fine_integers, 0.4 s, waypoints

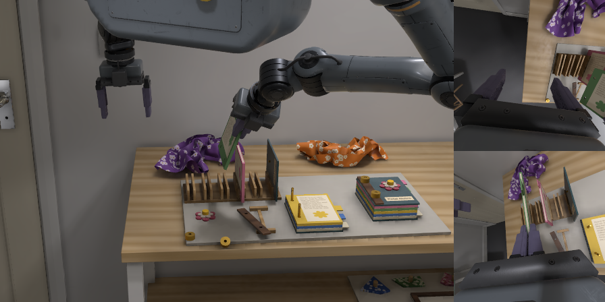R 355 111 219, 36 57 -73, 53 -78 -35, 6. L 318 397 226, 7 -2 -100, 46 -89 5, 94. Base. Camera -886 -515 731, 82 43 -38, 47 -88 1
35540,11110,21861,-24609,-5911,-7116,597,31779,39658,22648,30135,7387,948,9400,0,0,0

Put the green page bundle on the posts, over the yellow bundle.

37371,344,22861,-21701,-3403,-4672,0,31808,39660,22673,30144,7390,955,9400,-5,20,-2
